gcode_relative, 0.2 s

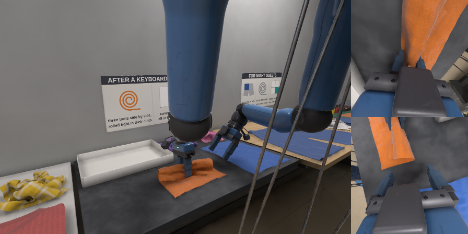R 459 -183 60, 11 61 -79, 99 -10 6, 91. L 456 -1 19, -14 0 -99, -99 1 14, 30. Base. Camera -127 381 388, 84 -50 -20, -51 -86 -4

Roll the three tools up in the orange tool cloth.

T1 G91 G1 X-2.5 Y12.5 Z8.2 A-5.5 B0.6 C-3.0 S89.9
